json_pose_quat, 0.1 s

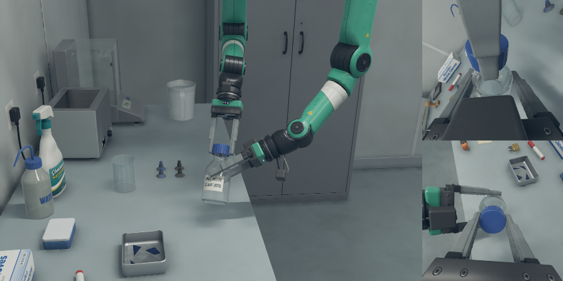R 270 -24 181, 55 29 -78, 44 -90 -2, 46. L 307 -6 124, 61 -63 -48, -75 -27 -60, 69. Base. Camera 1210 727 718, -71 -59 -39, -64 76 1
{"right": {"position": [0.270, -0.024, 0.181], "rotation": [0.086, -0.920, -0.211, -0.318], "gripper": 0.046}, "left": {"position": [0.307, -0.006, 0.124], "rotation": [0.012, 0.613, -0.602, 0.511], "gripper": 0.069}, "base": [0.000, 0.000, 0.000]}

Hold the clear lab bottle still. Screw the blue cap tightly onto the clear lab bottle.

{"right": {"position": [0.271, -0.023, 0.179], "rotation": [0.085, -0.923, -0.211, -0.311], "gripper": 0.036}, "left": {"position": [0.307, -0.006, 0.125], "rotation": [0.011, 0.611, -0.604, 0.512], "gripper": 0.059}}
